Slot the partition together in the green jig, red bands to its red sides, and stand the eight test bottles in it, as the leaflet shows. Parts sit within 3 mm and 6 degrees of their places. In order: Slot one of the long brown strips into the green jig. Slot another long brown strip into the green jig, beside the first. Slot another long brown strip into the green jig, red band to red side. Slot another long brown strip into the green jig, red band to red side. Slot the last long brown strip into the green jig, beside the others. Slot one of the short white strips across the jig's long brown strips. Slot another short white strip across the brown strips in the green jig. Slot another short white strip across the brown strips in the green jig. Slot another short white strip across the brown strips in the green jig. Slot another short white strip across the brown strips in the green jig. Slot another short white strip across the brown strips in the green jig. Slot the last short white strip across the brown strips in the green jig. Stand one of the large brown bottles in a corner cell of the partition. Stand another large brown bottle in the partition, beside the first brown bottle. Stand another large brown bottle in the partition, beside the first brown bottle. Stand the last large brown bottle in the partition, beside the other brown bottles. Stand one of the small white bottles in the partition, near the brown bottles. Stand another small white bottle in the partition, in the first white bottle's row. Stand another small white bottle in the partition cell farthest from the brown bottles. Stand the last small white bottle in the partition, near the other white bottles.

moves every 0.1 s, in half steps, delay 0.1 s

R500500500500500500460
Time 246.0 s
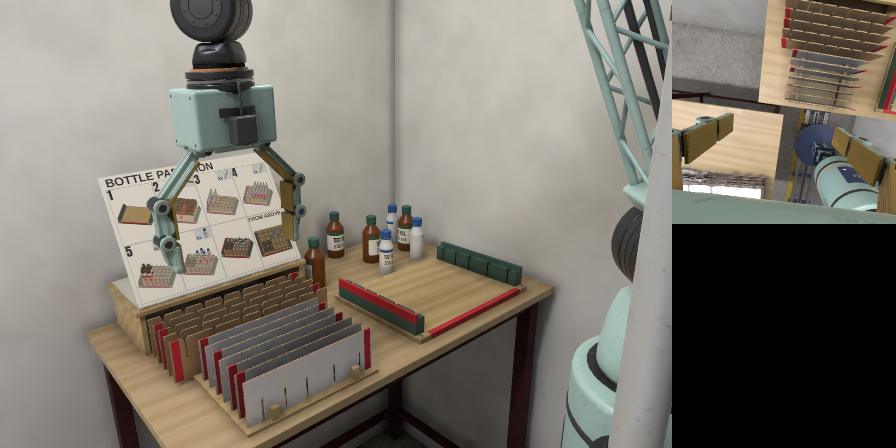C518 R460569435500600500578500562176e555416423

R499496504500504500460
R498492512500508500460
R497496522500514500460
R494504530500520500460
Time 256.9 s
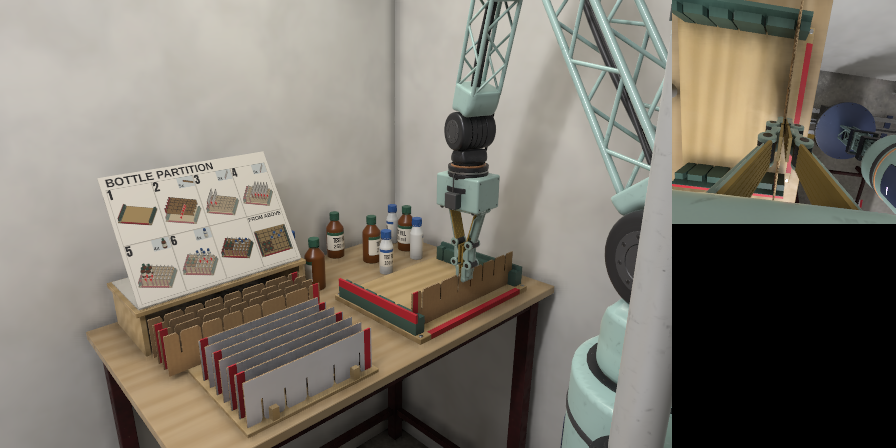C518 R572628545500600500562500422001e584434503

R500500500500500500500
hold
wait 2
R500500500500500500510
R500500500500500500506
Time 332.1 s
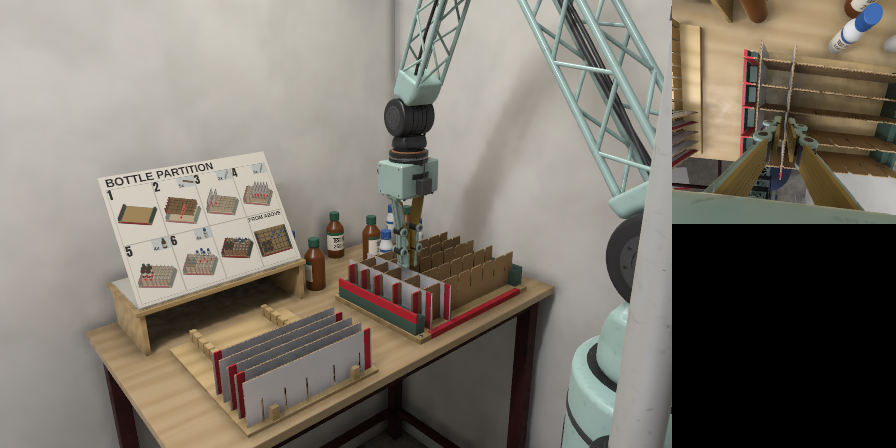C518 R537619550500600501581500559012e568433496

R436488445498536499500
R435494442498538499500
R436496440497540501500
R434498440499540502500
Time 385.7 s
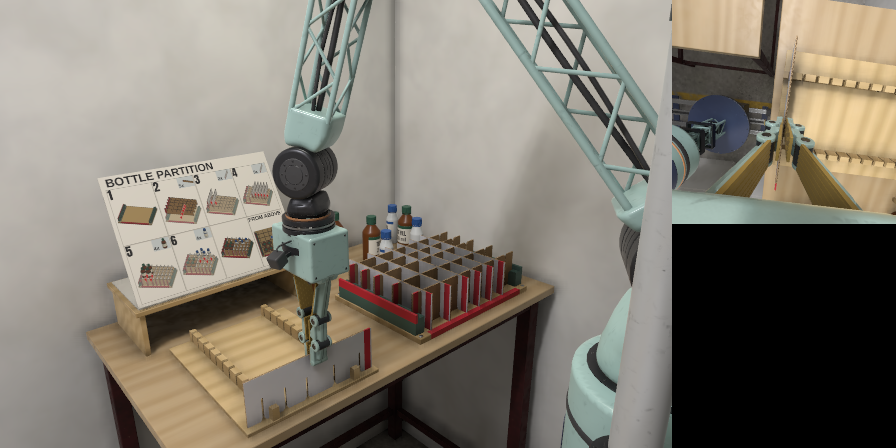C518 R485629464500600500439500579002e525435449

hold
hold
R500488500
R500476500
R500468500
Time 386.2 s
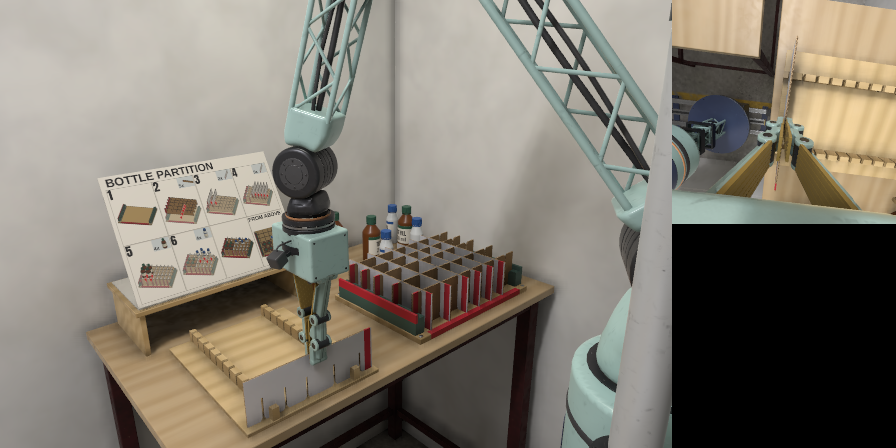C518 R485629464500600500439500579001e526434449

R500466500
R500456500
R500442500
R500428500
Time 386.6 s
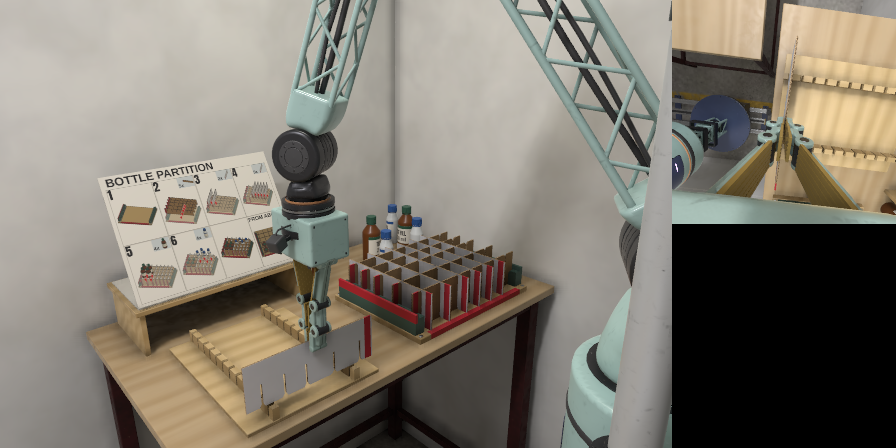C518 R485621464500600500439500579001e533429446

R501422503
R509430511501504498500
R519448525501510498500
R539466549499518497500
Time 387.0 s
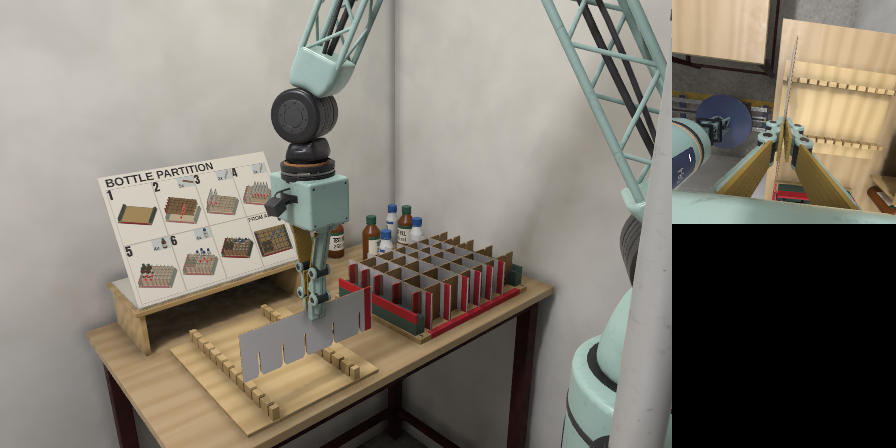C518 R486605465499600500440499580001e546422441

R556476572498524499500
R567486584500528500500
R570490587503530497500
R570494587504530495500
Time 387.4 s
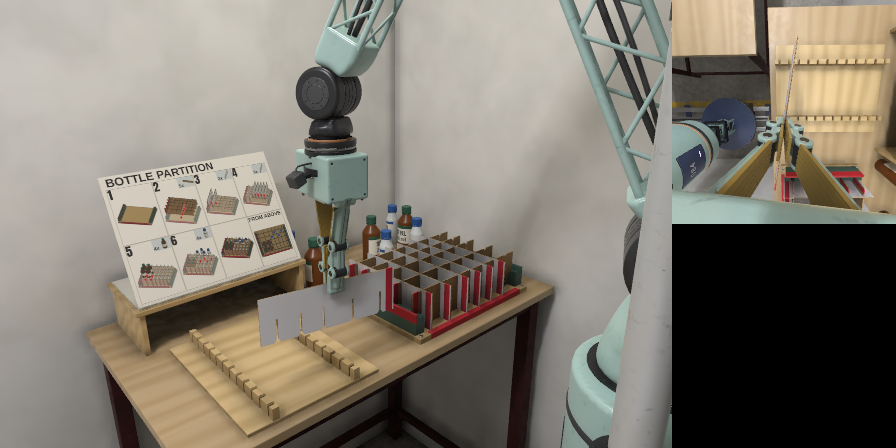C518 R496600478498600498453501588001e557418447

R569494589504532495500
R570494587506532496500
R572494587506530496500
R572494587506530496500
